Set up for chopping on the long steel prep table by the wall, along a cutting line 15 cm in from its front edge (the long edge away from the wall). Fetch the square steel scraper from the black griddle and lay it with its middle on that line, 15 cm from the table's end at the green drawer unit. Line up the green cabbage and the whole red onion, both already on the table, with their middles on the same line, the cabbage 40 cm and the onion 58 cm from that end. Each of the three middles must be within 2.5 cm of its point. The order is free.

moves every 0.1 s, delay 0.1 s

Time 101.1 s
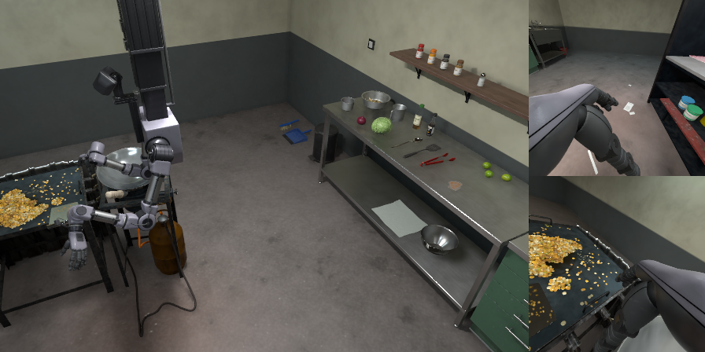C536 R224846742479598493423488562096t515488623i526605624m505606625r484606622l460602603e320847742 L272845558456579458428497570096t515512623i526395624m505394625r484394622l460398603e350835618

hold
R500497500 L500498500
R500491500e500491500 L500491500e500491500
R500483500e501482500 L500483500e500482500
R500477500e499477500 L500476500e500477500
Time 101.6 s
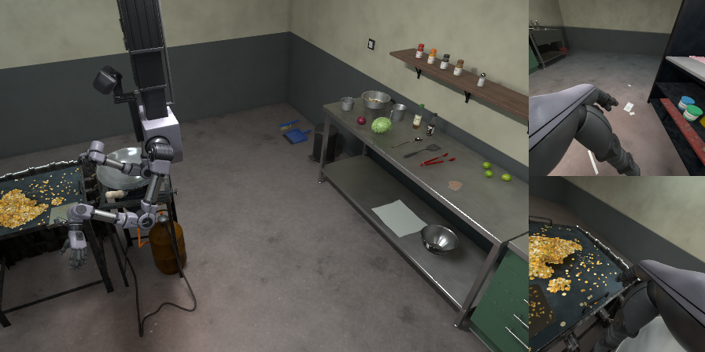C536 R224844742479598493423488562096t515488623i526605624m505606625r484606622l460602603e320846741 L272843558456579458428497570096t515512623i526395624m505394625r484394622l460398603e350834618

R500475500e497478499 L500475500e499478499
R500475500e498478499 L500475500e499478499
R500478500e499479499 L500478500e500479499
R500479500e500479500 L500479500e500479500
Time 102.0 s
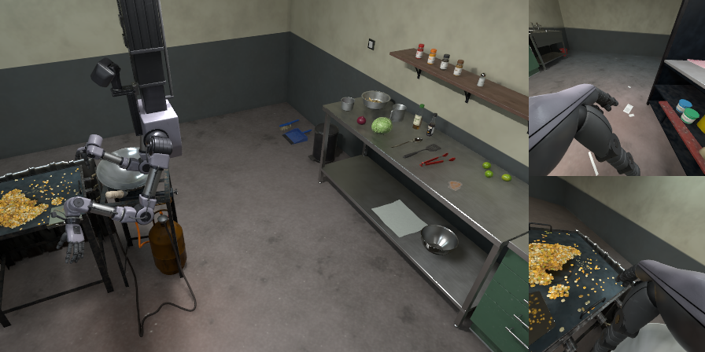C536 R224832742479598493422488562096t515488623i526605624m505606625r484606622l460602603e319836741 L272832558456579458428497570096t515512623i526395624m505394625r484394622l460398603e349824617

R500480500e501479501 L500480500e500479500
R500485500e504480502 L500485500e501480502
R500493500e504487503 L500493500e501488502
hold
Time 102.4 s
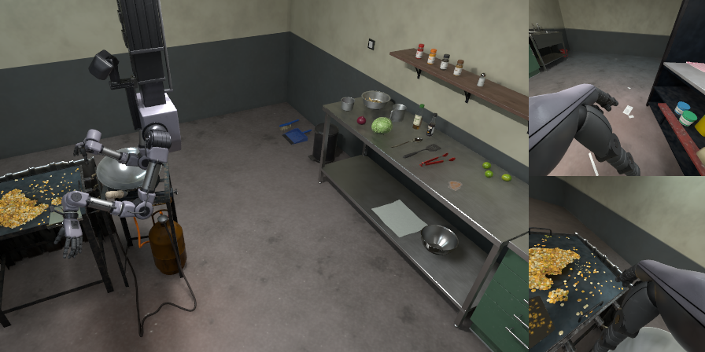C536 R224825742479598493423488562096t515488623i526605624m505606625r484606622l460602603e320827741 L272824558456579458428497570096t515512623i526395624m505394625r484394622l460398603e349815618

hold
hold
hold
R499501498501498499500t500501500i500499500m500499500r500499500l500499501 L499493494494500502500t500499500i500501500m500501500r500502500l500501501
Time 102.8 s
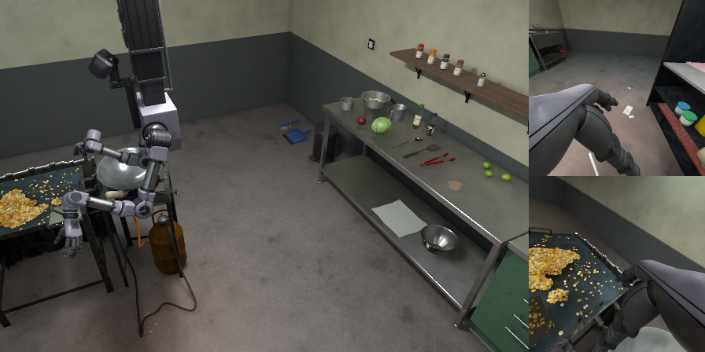C536 R224825742479598493423488562096t515488623i526605624m505606625r484606622l460602603e320826742 L272824558456579458428497570096t515512623i526395624m505394625r484394622l460398603e350814618

R498504496502495497500t500504501i500496501m500495500r500495500l501497502 L498485488488500505500t500496501i500504501m500505500r500505500l501503502
R497506495503493496500t500508501i499493501m500492500r501492500l501494503 L497477483482500508500t500486503i499508502m500506500
R496508494505491495500t500510501i499491501m500490500r501490500l502493504 L496470481477501509500t500497501i500503501m500501500r500501500l500499500
R495510493506488494500t500511500i499490500m500489500r501490500l502492503 L496465483475502509500t500499500m500501500r500501500l500501500
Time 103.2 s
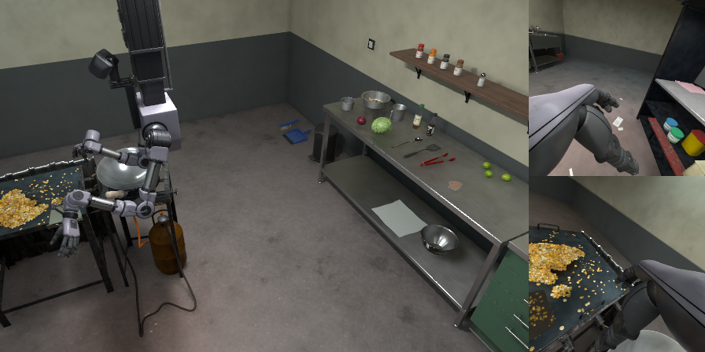C536 R223827741484599495417489555091t515494624i525599626m505600625r485600622l461597606e319826741 L271816552450565443428506570090t515504625i525400626m505399625r484398622l461401605e351815619

R494512492506487492500t500510500i499490500m500489500r501490500l502492503 L496462487474503510500t500504499
R494512492506486492500t500510500i499490500m500489500r501490500l502492502 L496459492474504510500
R494511492506486493500i499490500m500489500r501489500l502492501 L496458496474506508500t500502500
R495511492506486493500t500506500i500496500m500495500r500495500 L497457502473507507500
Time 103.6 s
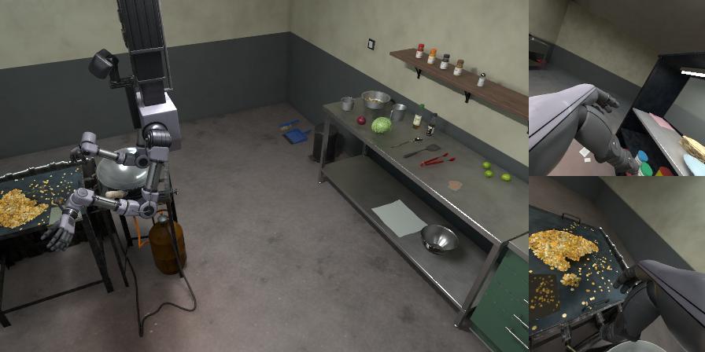C536 R221831738494600501408494540067t515505624i524588626m505588625r486588622l463588609e315826742 L269801546441538429430520568093t515506624i525399626m505399625r484399622l461402605e354817621

R495511493506486493500t500504500i500497500m500496500r500496500l501496500 L496458507473508506500
R495511494506485493500t500504500i500498500 L495459513473509505500
R495511494506485493500t500509499i500494499m500497499 L495459518473511504500
R496511494506486494500t499500500i500499500m500499500 L494463523475512502500
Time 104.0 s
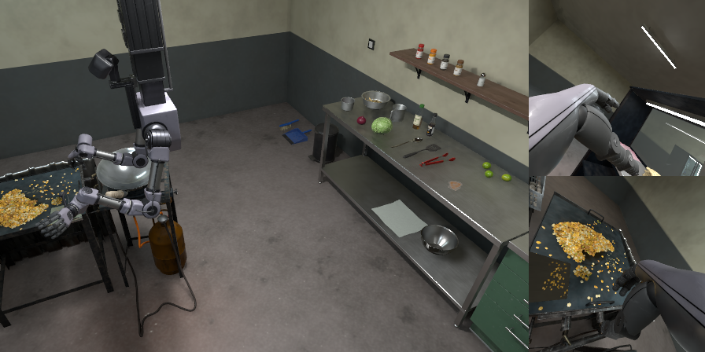C536 R219837735504599512401502516054t515512624i524581626m505581625r486581622l465581610e312825742 L266779550429500429437544564094t515508624i525399626m505399625r484399622l461402605e357819624

R496511494506486494500t500499500 L493465527475513500500
R495510494505485493500 L492470532475513498500
R495510495505485493500 L492475535476514497500
R495510496505485494500 L491481539477515494500
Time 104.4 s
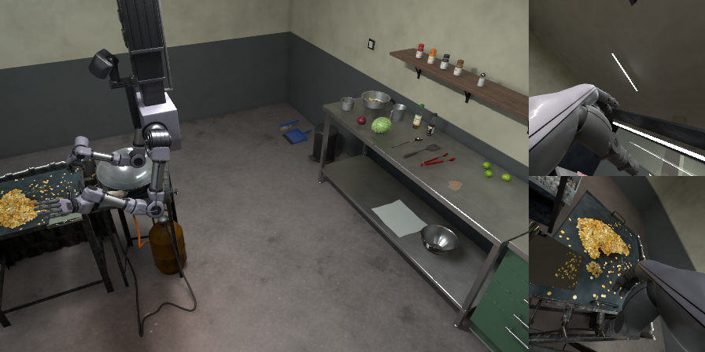C536 R218841733510597522401512494052t515513624i524581626m505580625r486581622l465581610e308824742 L263764563417479448449567554094t515508624i525399626m505399625r484399622l461402605e361821627

R496510495505485494500 L491486540477515492500
R496509495505485494500 L491493541478515489500
R495508496504485495500 L491499541480514487500
R496508497503487496500 L492505537486513487500e502506519
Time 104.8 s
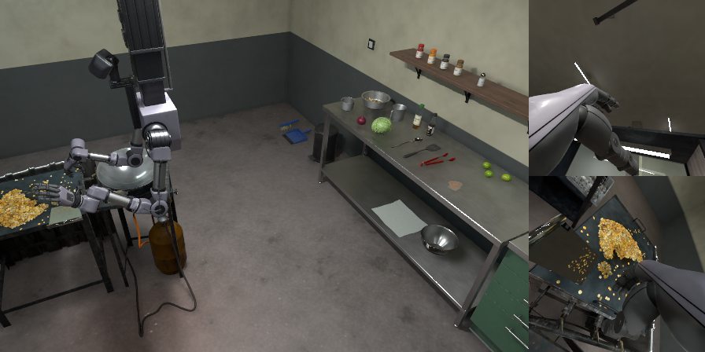C536 R216845731513594531405521476052t515513624i524581626m505580625r486581622l465581610e304823741 L259759579407478471467586540094t515508624i525399626m505399625r484399622l461402605e365823630

R497507498503489496500 L492511531492512488500e504504512
R497506498503490496500 L492512528494511488500e513500492
R497507497503489496500 L493516532492513488500e521496483
R497508496503486495500 L495521539491516485500
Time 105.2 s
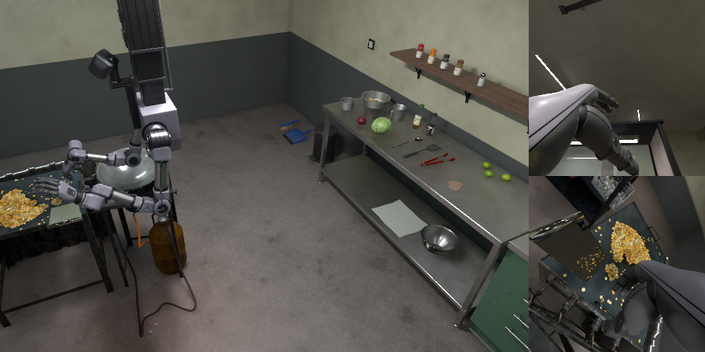C536 R214848730513591539413529459052t515513624i524581626m505580625r486581622l465581610e301823742 L254765595400495492493596528094t515508624i525399626m505399625r484399622l461402605e368825634

R496509498503484495500 L498529539490515481500
R494508499503484495500 L502532533488512478500
R495508497503484495500 L507535523488508476500
R496508496503484495500 L510538515488505475500
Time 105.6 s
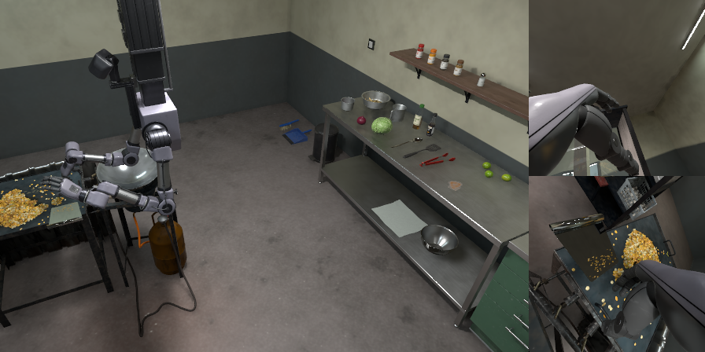C536 R212852730510588546427538443052t515513624i524581626m505580625r486581622l465581610e298822742 L254778611403524510525596512094t515508624i525399626m505399625r484399622l461402605e373825636

R495508498502484495500 L514541510490502473500
R495508499502484495500 L517541505491500473500
R496508498502484496500 L522540499493497473500
R496507497502484496500 L526538494494495473500
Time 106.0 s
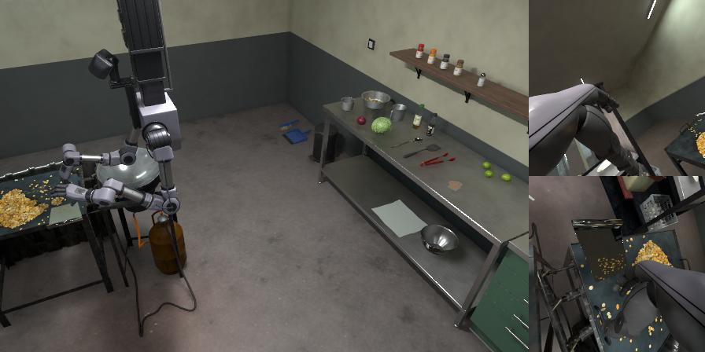C536 R210856729504586551446545429052t515513624i524581626m505580625r486581622l465581610e294820742 L261797614420560505560580499094t515508624i525399626m505399625r484399622l461402605e378826639

R496507498501485496500 L530535491495492474500
R496506499501487496500 L533532488496490475500
R496505499501489497500 L534527488497489477500
R498504498500491498500 L532521488498489480500
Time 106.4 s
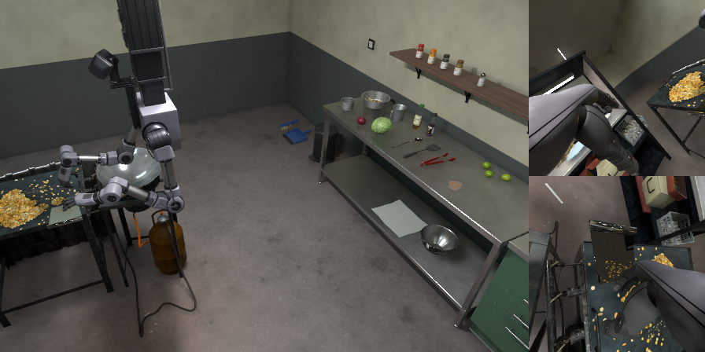C536 R208858728498585553465549420052t515513624i524581626m505580625r486581622l465581610e290819742 L275813610448585493585552504094t515508624i525399626m505399625r484399622l461402605e383826642

R498503499500493499500 L526515490498490484500
R498502500500495499500 L520510493499493489500
R499501500500497499500 L511505497499496494500
hold
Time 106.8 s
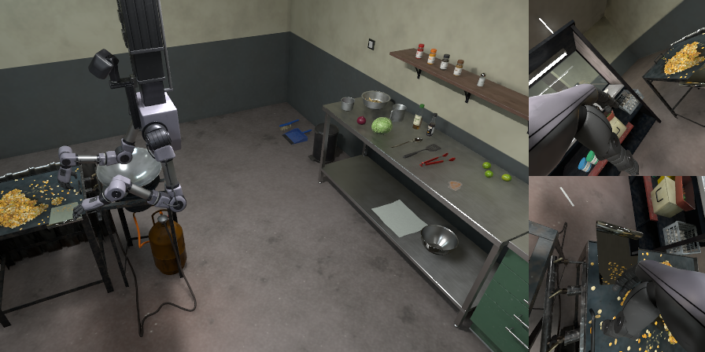C536 R207860728495585553474550418052t515513624i524581626m505580625r486581622l465581610e289818742 L286819606467593486593535514094t515508624i525399626m505399625r484399622l461402605e386826644

hold
hold
hold
B499498505
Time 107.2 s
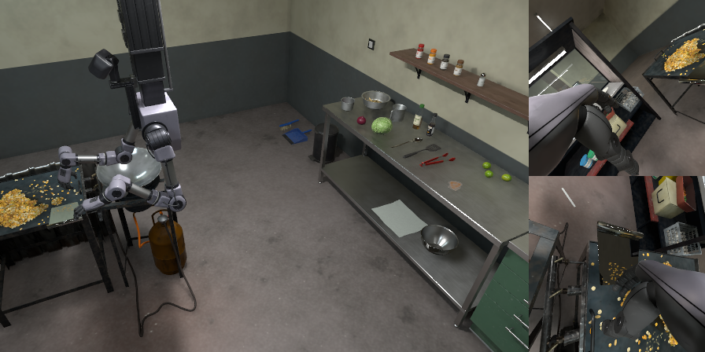C536 R207860727494585553475550417052t515513624i524581626m505580625r486581622l465581610e289818742 L287820606469594485593533515094t515508624i525399626m505399625r484399622l461402605e385826645

L500500500 B498492514
B497486527
B496479539
B494473550
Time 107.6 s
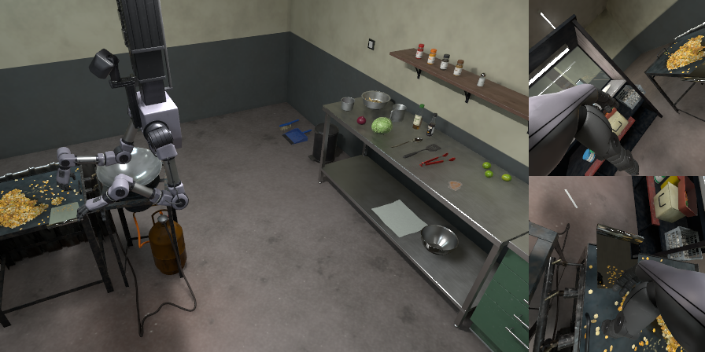C536 R206860724492585553478550416052t515513624i524581626m505580625r486581622l465581610e287818743 L291820606470594484593533519094t515508624i525399626m505399625r484399622l461402605e388826649

B493468559
B493465567
B493462573
B493460576
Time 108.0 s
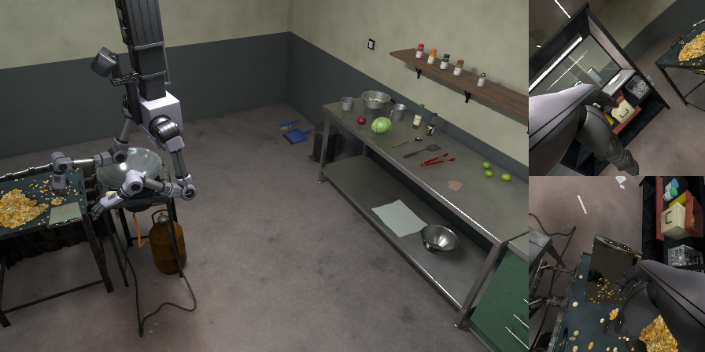C536 R203860711484585551492550414052t515513624i524581626m505580625r486581622l465581610e279818743 L307820609473594479588533534094t515508624i525399626m505399625r484399622l461402605e395826667

B492458578
B492459577
B492459578
B493462573
